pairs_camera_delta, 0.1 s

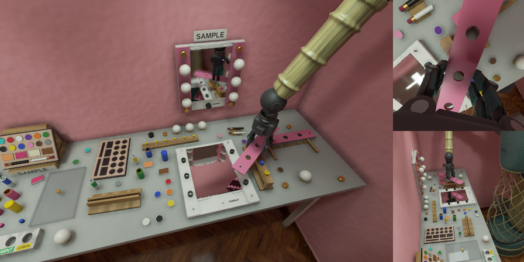R 269 56 787, 2 70 71, 76 46 -47, 58. Camera 1541, 0 -70 -72

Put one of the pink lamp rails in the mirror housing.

position x=-53 y=+11 z=-11 rotation rx=+0.1 ry=-6.7 rz=-6.1 grip=-10
